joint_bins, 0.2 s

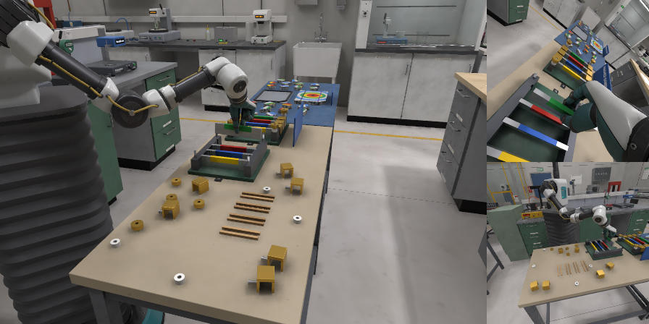R joints 39 2 73 29 -85 -40, 605 -160 974, -3 5 -100, 72 70 1, 5, tips 15 35 124, 23 55 126, 7 55 125, -10 43 56, -22 42 51. Torso joints 459. Base. Camera 90 -1167 1381, 42 80 -43, 88 -47 -1

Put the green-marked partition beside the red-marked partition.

136 116 107 117 141 127 0 128 128 128 128 128 128 128 128 128 128 128 128 128 128 128 128 128 128 128
